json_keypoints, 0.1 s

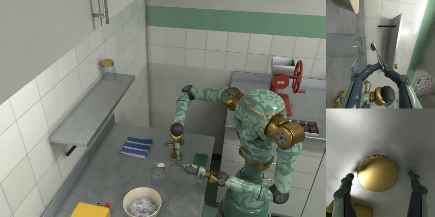R 302 -265 13, 0 0 -100, -33 -94 0, 83, tips 0 -49 96, 0 49 97. L 388 -71 130, 69 -70 17, -12 12 98, 0, tips 0 4 96, 0 -5 96. Camera 991 763 1118, -43 -72 -55, -86 52 -1
{"right": {"points": [301.7, -265.6, 132.8, 319.2, -216.8, 12.9, 284.7, -314.1, 12.7], "thumb": [0.0, -49.4, 96.2], "index": [0.0, 49.2, 96.7]}, "left": {"points": [305.1, 13.4, 109.1, 386.5, -69.9, 139.8, 389.0, -72.3, 120.1], "thumb": [0.0, 4.1, 96.2], "index": [0.0, -4.8, 96.2]}}

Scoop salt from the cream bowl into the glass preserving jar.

{"right": {"points": [301.8, -265.5, 132.9, 319.4, -216.8, 13.0, 284.8, -314.0, 12.8], "index": [0.0, 49.8, 96.8]}, "left": {"points": [302.0, 11.5, 108.7, 383.2, -72.0, 139.5, 385.6, -74.4, 119.8], "thumb": [0.0, -7.8, 89.2], "index": [0.0, 9.3, 89.2]}}
